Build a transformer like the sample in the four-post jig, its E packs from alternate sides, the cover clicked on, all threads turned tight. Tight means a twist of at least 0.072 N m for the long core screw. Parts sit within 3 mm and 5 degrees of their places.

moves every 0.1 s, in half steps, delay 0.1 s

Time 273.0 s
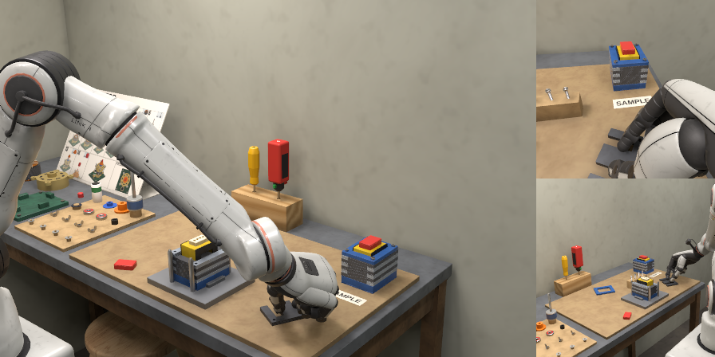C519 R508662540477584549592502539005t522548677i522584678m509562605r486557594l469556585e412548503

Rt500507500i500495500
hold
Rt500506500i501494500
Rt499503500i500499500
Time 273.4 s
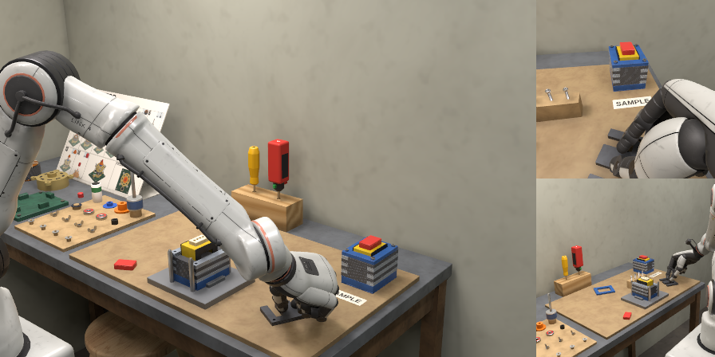C519 R508662540477584549592502539000t522553677i523582679m509562605r486557594l469556585e412548503

Rt500508497i501492497m500500499r500500499l501500499
Rt501515494i502484494m500500495r500500496l501500496
Rt502521492i504478492
Rt502521492m500500495r500500496l501501496
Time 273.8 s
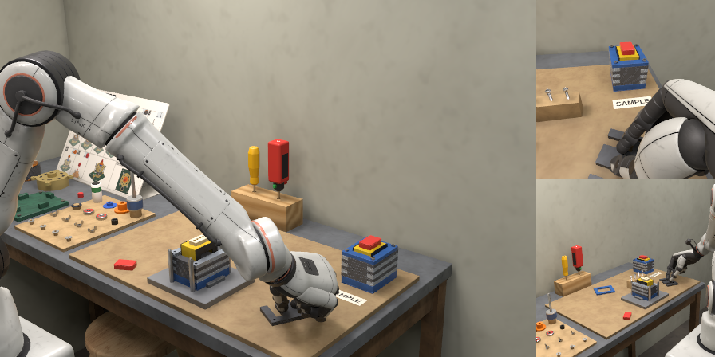C519 R508662540478584549592502538000t522554677i523582679m509562602r486557591l470556582e412548503

Rm500500496r500500496l501501496
Rm500500496r500500496
Rm500500496r500501496l500501497
Rm500500496r500501496l500501497
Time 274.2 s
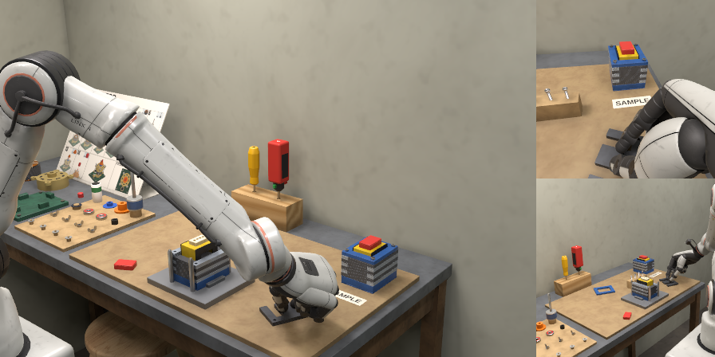C519 R508663540477584549592502538000t522554677i524581679m509562597r486557586l470557578e412548503

Rm500500496r500501496l500501497
R496498502m500500496r499501496l500501497
R496492502m500501496
R491486506500496500500t501517494i501481493r499502498l500501498
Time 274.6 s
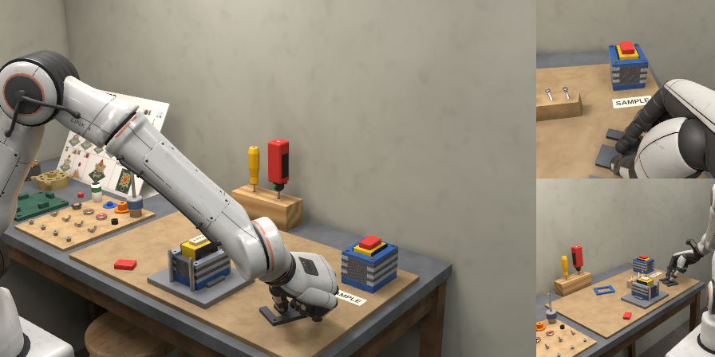C519 R507662540477584549592503538000t521554677i524582679m509563591r486559581l469558574e412548503

R483476511500492500500t502519493i502479492m500501498
R460454529498482499500t504520493i503478492r500502499
R439430546498472499500
R417420561497462498500r500501499
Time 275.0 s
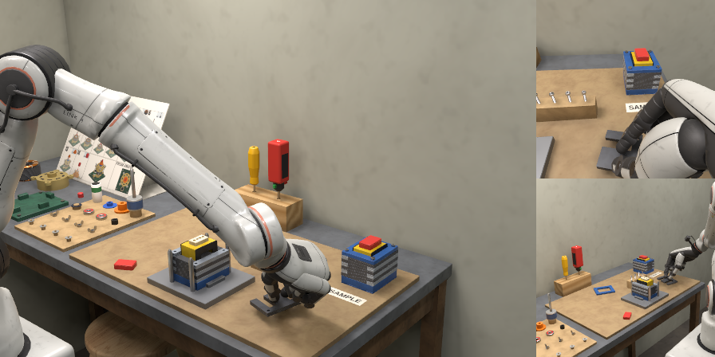C519 R501656544473585546588503547000t519554677i524581679m509564589r486560580l469559572e409546504

R409426567497458498500
R412446565498460499500
R425472554499464502500
R450488537501476503500
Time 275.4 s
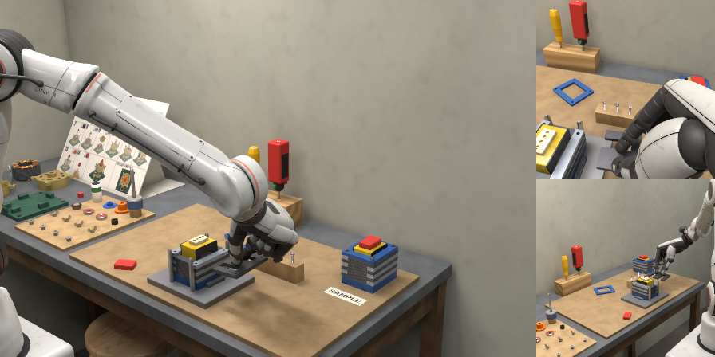C519 R482643557464587534572502570000t519554677i524581679m509564589r486561579l469559572e396540508

R472494520503486502500
hold
hold
hold
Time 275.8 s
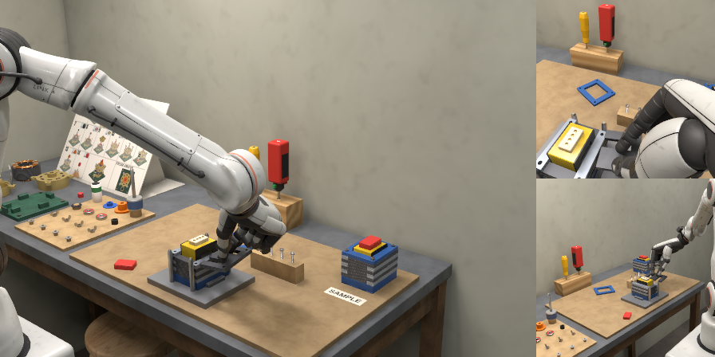C519 R477642561461587531565502576000t519554677i524581679m509564589r486561579l469559572e394540510

hold
hold
hold
R500498500
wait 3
R491502503497516505500t504519493i502480492
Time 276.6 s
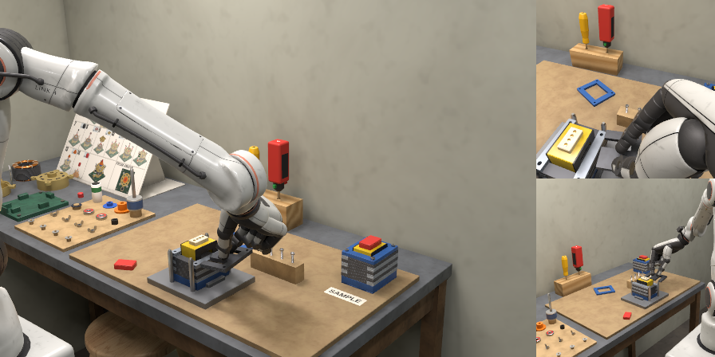C519 R477643561460586532565502576000t519554677i524581679m509564589r486561579l469559572e395540509

R483506511497530508500t504518494i502481493
R480504513498524506500i502482493
R483502511t504518494i502483493
R488502511t504517494
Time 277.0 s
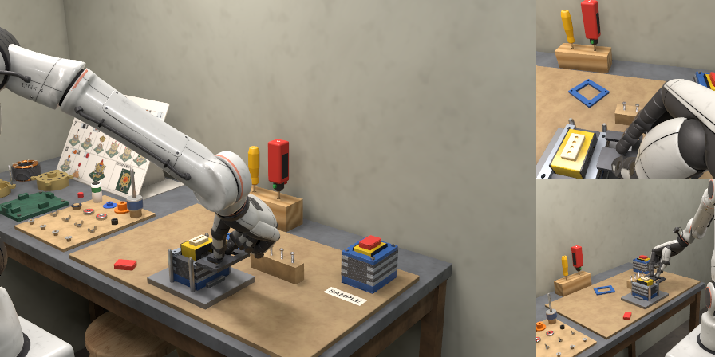C519 R474644563461585536575506565000t519553677i523581679m509564589r486561579l469559572e388538510

R488502511
R485498512
R482498512i503484495
R481498514
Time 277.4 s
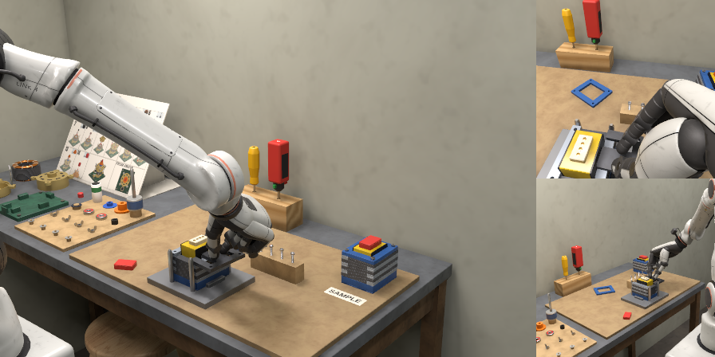C519 R472644565461585536575507565000t518553677i523580678m509564589r486561579l469559572e387538510

R484498513t504517495
R486498510i502484494
R491498506
R495498504
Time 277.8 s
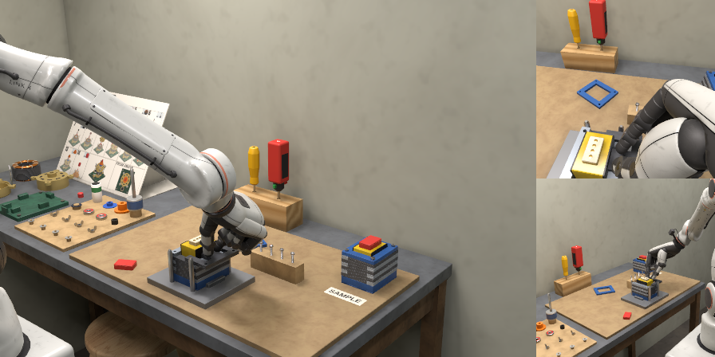C519 R469644568462585536575506565000t518553677i523581679m509564589r486561579l469559572e384537510

hold
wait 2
Rt504515495i502487495m500500501r500500501l500500501
Rt504506497i501495497m500501505r500497504l500500504
Rt503496499i499504499m500498512r500498507l501497509
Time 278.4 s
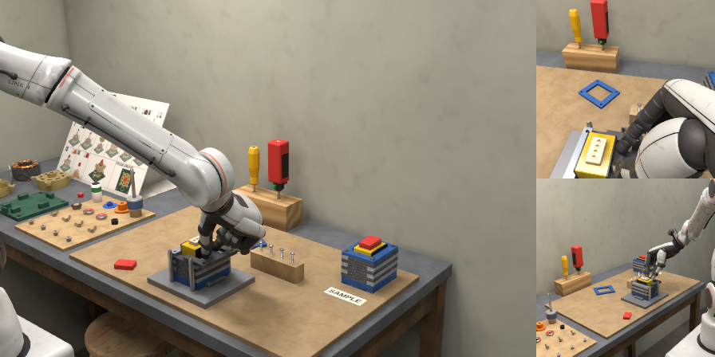C519 R468644568461585536575507565000t519553677i523581678m509564590r486560580l469559573e384537510

Rt503493500i499507500m500498513r500498512l501497510
Rt501492501i498507501r500499509
Rt501493501m500499504r500499506l501499504
Rt502495501i500501500m500500503
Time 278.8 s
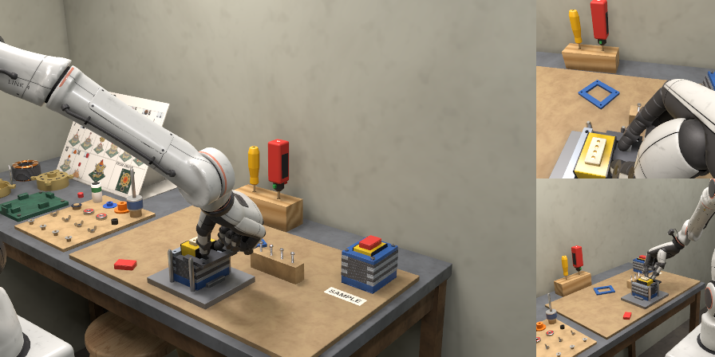C519 R469644568461585536575506565007t520547676i522588678m509562603r486557592l469556583e384537510

Rt502496501
R497496501t503497501
R497490501
R505488492504492498500
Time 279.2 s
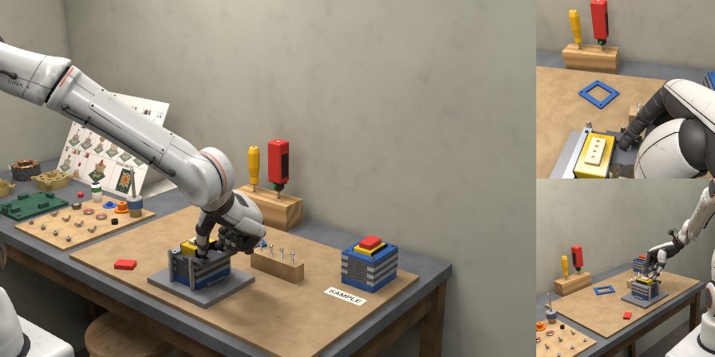C519 R469644568462585536575506566010t520543677i522588678m509562606r486557594l470555585e383537510

R521492475509478494500
R536500464510476492500t501501500
R540506464507486497500t499502499
R529514474t499503499
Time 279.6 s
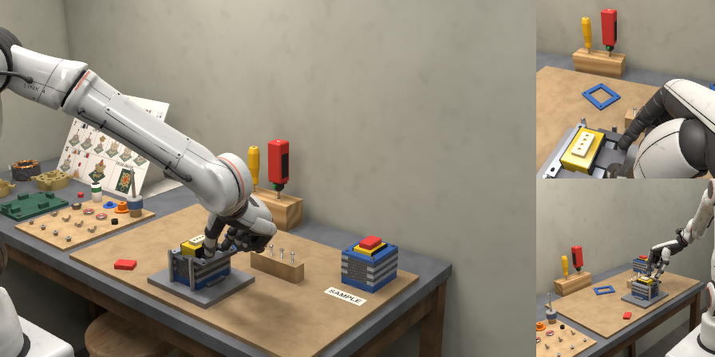C519 R475643562460585535566499575010t523544677i522588678m509562606r486557594l470555585e393540509

R513524487
R497524501
R486512510
R481500514
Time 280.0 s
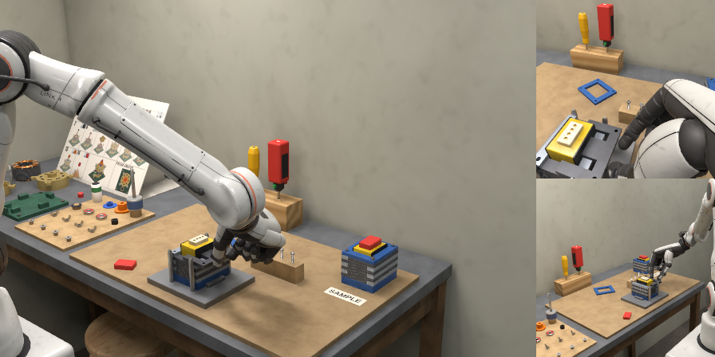C519 R476647561460584535566500575009t522545676i522588678m509562606r486557594l470555585e397541509

R480498516
R479498517
R480498516i499499500
R485498512
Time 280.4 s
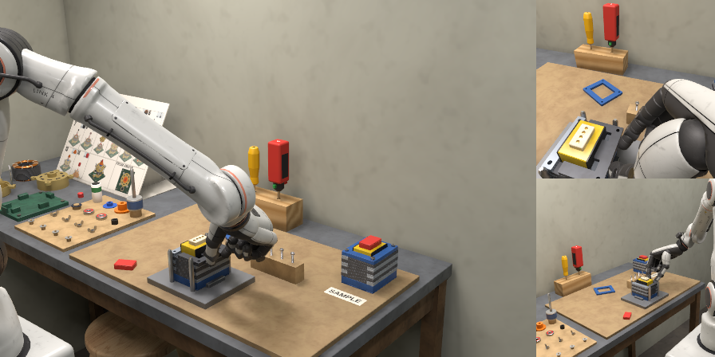C519 R472647565460585535566500575008t521545676i522588678m509562606r486557594l470555585e393539510

hold
hold
hold
R502498497t500498500i499502499
R507494493
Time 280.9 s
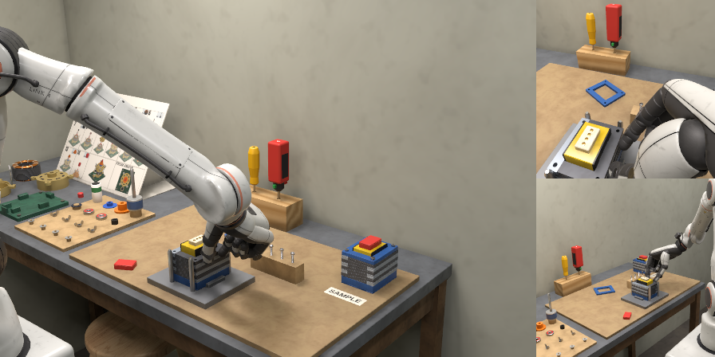C519 R471647565460585535566500575008t522545676i522587678m509562606r486557594l470555585e393539510

R506486494i500502500
R502476501t500496500i500504500
R501458513499494497500t500491500i500509500
R506448530498484496500t500487500i499514500
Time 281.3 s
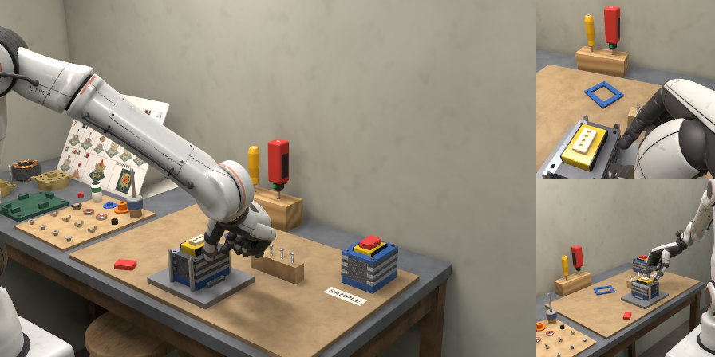C519 R472644565460585535566500576014t521542676i522591678m509562606r486557594l470555585e391539510

R514460571496466495500t500484500i499517500
R520480609494450494500t500483500i499517500
R524496632494440491500t500486500i500513500
R525504638496436488500
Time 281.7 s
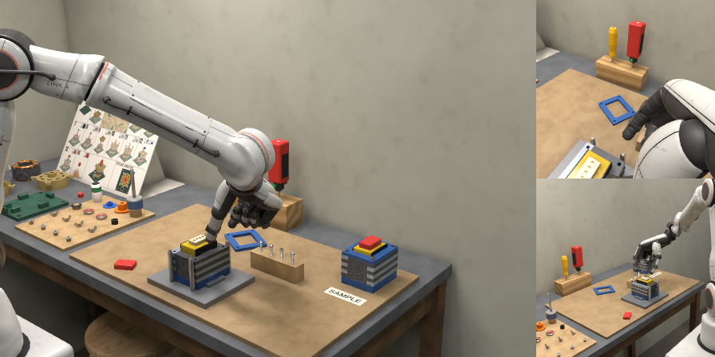C519 R474637578457587523547500588040t521524676i521609678m509562606r486557594l470555585e399542515

R521522633499438487500
R518540619502444489500
R514552610504450491500
R512560599504454491500
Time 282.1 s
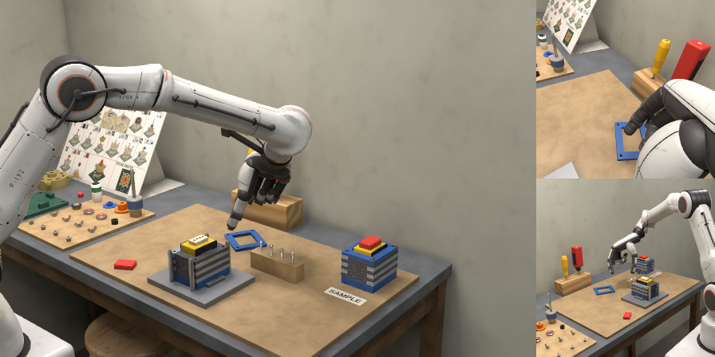C519 R479641605459591500502501600052t521516676i521616678m509562606r486557594l470555585e419556532

R510564590504458491500
R509556570505468492500
R505538544504480493500
R503518521502490497500
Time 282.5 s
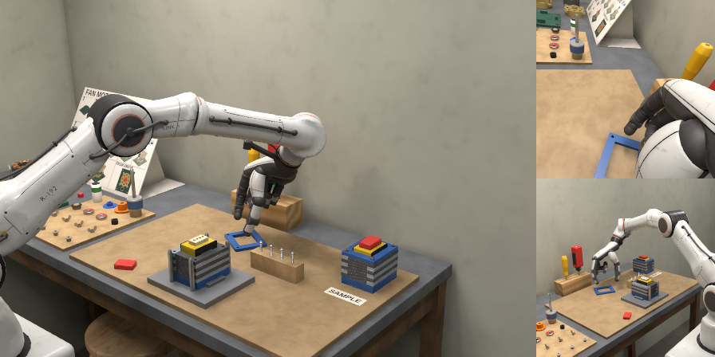C519 R482654624466593489471501596052t521516676i521616678m509562606r486557594l470555585e431576547

R500506507503496499500
hold
hold
hold
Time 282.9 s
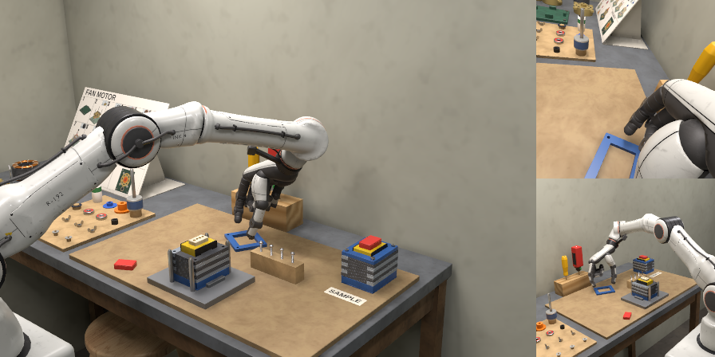C519 R483656626468594488466500594052t521516676i521616678m509562606r486557594l470555585e433581550

hold
hold
R501496498
hold
hold
